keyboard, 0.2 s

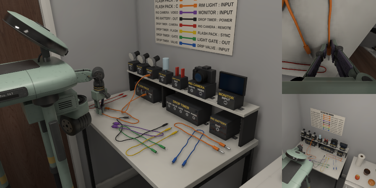R -287 609 1265, -8 99 6, -62 0 -78, 13. Base. Camera 630, -2 37 93, 100 6 0

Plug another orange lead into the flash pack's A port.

> r4 x13
